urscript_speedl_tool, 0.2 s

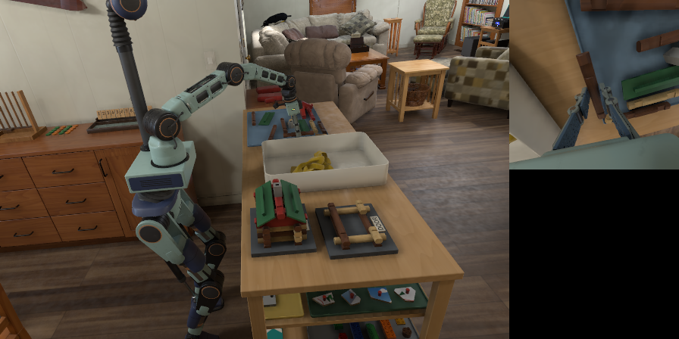R 166 699 1630, 18 98 8, -3 -7 100, 22. Base. Camera 764, -4 49 87, 100 9 0

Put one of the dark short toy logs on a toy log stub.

speedl(in_tool([-0.041, -0.206, -0.139, 0.00, 0.00, 0.00]), a=5)
rq_move(255)
set_base([0.000, 0.000, 0.00])
